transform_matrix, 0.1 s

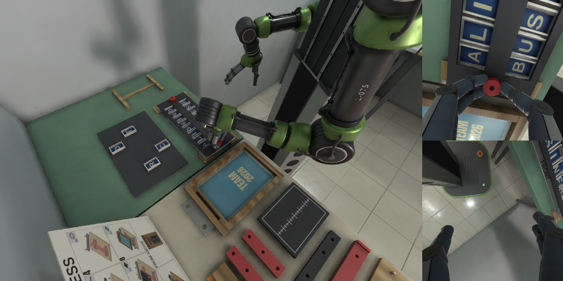R 80 -222 956, 22 0 -98, 98 0 22, 126, tips 0 -75 146, 12 74 147, -12 74 147. L 247 52 887, 0 0 -100, -79 -62 0, 19, tips 0 19 144, 12 -16 145, -12 -18 146. Base. Camera 388 499 1534, -14 -57 -81, -98 19 4
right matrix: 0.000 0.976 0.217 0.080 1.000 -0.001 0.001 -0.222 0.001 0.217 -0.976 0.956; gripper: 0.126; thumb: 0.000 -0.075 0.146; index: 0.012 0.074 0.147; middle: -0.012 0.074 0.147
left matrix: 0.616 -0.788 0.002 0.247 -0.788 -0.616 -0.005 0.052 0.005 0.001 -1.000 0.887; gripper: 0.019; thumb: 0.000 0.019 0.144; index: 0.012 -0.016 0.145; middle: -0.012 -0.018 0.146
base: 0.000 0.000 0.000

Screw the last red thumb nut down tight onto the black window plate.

right matrix: 0.000 0.976 0.218 0.080 1.000 0.000 0.000 -0.222 0.000 0.218 -0.976 0.956
left matrix: 0.612 -0.791 0.001 0.247 -0.791 -0.612 -0.005 0.052 0.004 0.003 -1.000 0.887; gripper: 0.023; thumb: 0.000 0.022 0.145; index: 0.012 -0.019 0.146; middle: -0.012 -0.020 0.146
